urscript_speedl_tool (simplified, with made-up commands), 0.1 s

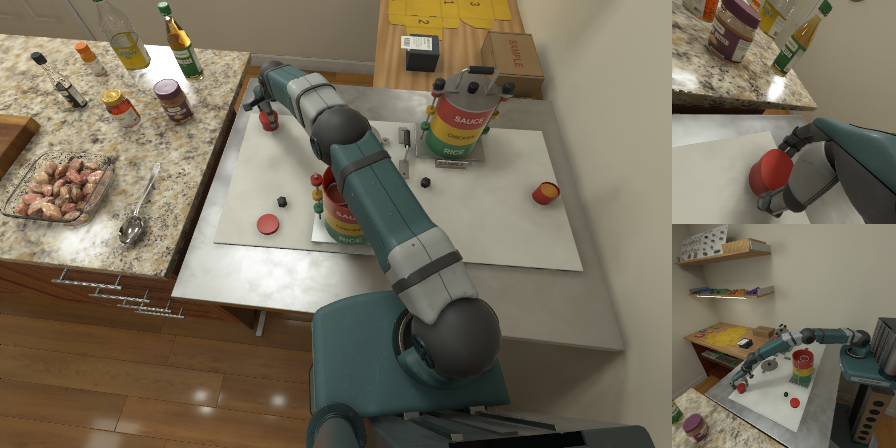R -214 710 760, 0 100 0, -46 0 89, 63, tips 15 8 125, 24 85 125, 6 86 126. Base. Head -4 62. Camera 764, 0 88 47, 100 0 0

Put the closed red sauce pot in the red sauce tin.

speedl(in_tool([0.000, 0.000, 0.000, 0.00, 0.00, 0.00]), a=5)
rq_move(106)
set_thumb([0.001, 0.015, 0.000])
set_index([0.000, -0.026, 0.000])
set_middle([0.000, -0.026, 0.000])
set_base([0.000, 0.000, 0.00])
set_head([0.00, 0.00])
